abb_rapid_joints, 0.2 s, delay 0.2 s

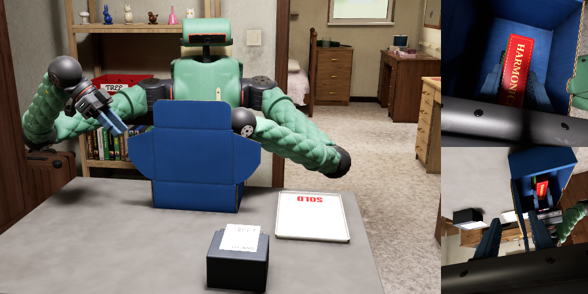R joints 78 45 -47 89 105 -89 -33, 862 -238 230, 13 66 -74, -98 19 0, 40. L joints 69 26 -52 93 -87 92 -39, 813 -18 66, -11 -55 -83, -98 19 0, 36. Torso joints 449. Base. Camera 2054 11 550, -95 2 -30, 3 100 -1
T_ROB_R: MoveAbsJ [78.3,44.7,-47.3,89.3,105.0,-89.3,-33.0], vmax, fine, tool0;
T_ROB_R: g_MoveTo 39.8;
T_ROB_L: MoveAbsJ [69.3,25.5,-52.1,92.9,-86.6,91.9,-38.8], vmax, fine, tool0;
T_ROB_L: g_MoveTo 35.5;
Set_torso [449.3];
Set_base [0.0,0.0,0.0];

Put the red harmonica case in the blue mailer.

T_ROB_R: MoveAbsJ [78.3,44.7,-47.3,89.3,105.1,-89.3,-33.0], vmax, fine, tool0;
T_ROB_L: MoveAbsJ [68.8,25.6,-52.5,93.0,-87.0,91.6,-39.2], vmax, fine, tool0;
T_ROB_L: g_MoveTo 29.6;
Set_base [0.1,0.0,0.0];
